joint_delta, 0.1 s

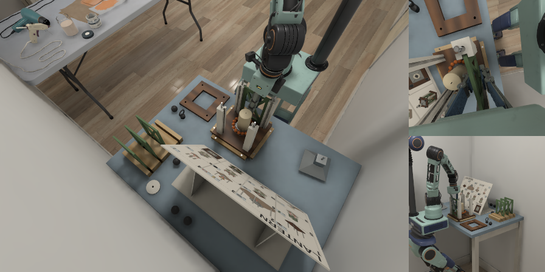R joints -71 -17 -46 144 -23 53 -49, 262 48 107, 0 -11 -99, -100 -1 0, 18. Torso joints 284. Base. Camera 692 203 698, -33 -33 -88, -63 78 -6

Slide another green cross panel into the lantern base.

R504490509495498515503500 B500500500
